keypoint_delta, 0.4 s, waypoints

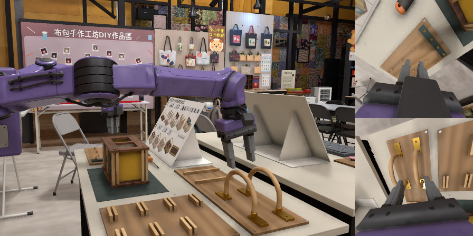R 176 222 787, 19 98 8, -91 21 -36, 53. L -298 245 1352, 1 100 0, -55 0 -83, 22. Base. Camera 363, 0 14 99, 100 0 0

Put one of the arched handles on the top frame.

R499540501501501497500501499 L500500500 B500500500
